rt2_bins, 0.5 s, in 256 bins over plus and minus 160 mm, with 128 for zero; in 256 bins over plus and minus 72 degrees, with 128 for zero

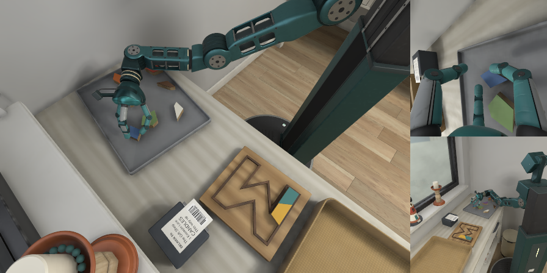R 612 336 58, -6 68 -73, 7 -73 -68, 49, tips 0 -33 153, 28 16 152, -29 17 152. Base. Camera 308 640 677, 8 -47 -88, -98 -18 0

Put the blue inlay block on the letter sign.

0 128 131 113 128 128 128 171 128 128 128 128 128 128 128 128 128 128 128 128
